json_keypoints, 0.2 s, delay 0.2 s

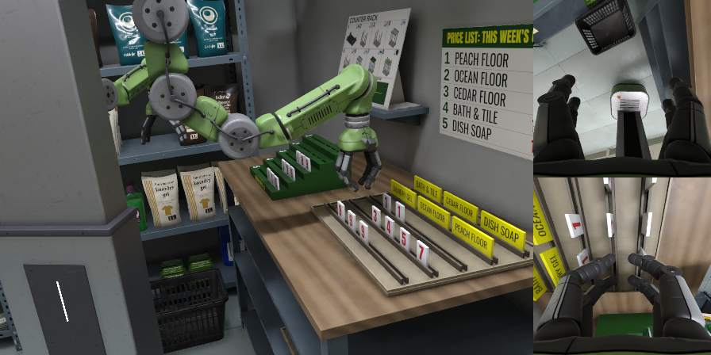R 240 -595 117, 1 1 -100, -41 91 0, 17, tips 19 -17 147, 18 16 147, -18 16 147, -18 -16 147. L 639 102 167, 0 0 -100, 0 -100 0, 126, tips 18 74 147, 18 -74 147, -18 -74 147, -18 74 147. Base. Camera -852 -596 503, 93 20 -31, 18 -98 -9
{"right": {"points": [238.2, -595.8, 237.3, 247.4, -611.8, 117.3, 232.3, -577.9, 117.4], "thumb": [18.6, -16.7, 146.8], "index": [18.4, 16.5, 146.8], "middle": [-18.4, 16.2, 146.8], "ring": [-18.4, -16.0, 146.7]}, "left": {"points": [639.1, 101.8, 287.3, 638.8, 28.9, 167.2, 638.9, 175.0, 167.4], "thumb": [18.4, 74.0, 146.6], "index": [18.4, -74.1, 146.5], "middle": [-18.4, -74.1, 146.5], "ring": [-18.4, 74.1, 146.5]}, "base": [0.0, 0.0, 0.000]}

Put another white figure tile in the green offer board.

{"right": {"points": [153.3, -642.9, 227.9, 161.7, -660.0, 108.0, 146.8, -625.7, 107.9], "thumb": [18.6, -16.9, 147.0], "index": [18.4, 16.4, 147.0], "middle": [-18.4, 16.1, 146.8], "ring": [-18.4, -16.3, 147.1]}, "left": {"points": [638.9, 101.7, 287.3, 638.8, 28.9, 167.2, 638.9, 175.0, 167.5]}, "base": [0.1, 0.0, 0.000]}
